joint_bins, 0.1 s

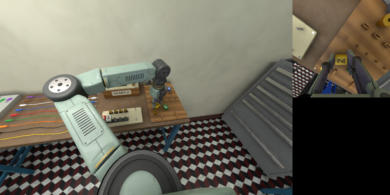R joints -45 103 85 121 77 88 -115, 620 -119 37, 1 0 -100, 62 -78 0, 33. Torso joints 595. Base. Head -7 47. Camera 235 -9 516, 68 -8 -73, -12 -99 0

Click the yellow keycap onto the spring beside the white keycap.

126 128 121 127 124 134 137 47 128 128 128 128 128 128
